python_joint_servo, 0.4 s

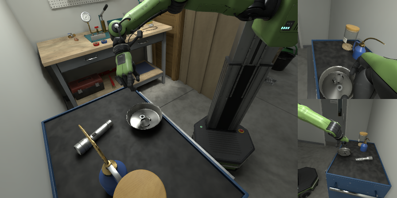R joints -46 107 45 64 117, 435 -623 141, 0 33 -94, 100 6 2, 33, tips 15 14 109, 15 80 109, 6 43 74, -10 41 66. Torso joints 769. Camera 895 -473 491, -73 -17 -66, -18 98 -6
arm.servo_j([-0.796, 1.866, 0.779, 1.109, 2.041])
arm.gripper.move(0.033)
arm.move_thumb(0.015, 0.014, 0.109)
arm.move_index(0.015, 0.080, 0.109)
arm.move_middle(0.006, 0.043, 0.074)
arm.move_ring(-0.010, 0.041, 0.066)
torso.move(0.769)

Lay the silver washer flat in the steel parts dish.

finish()
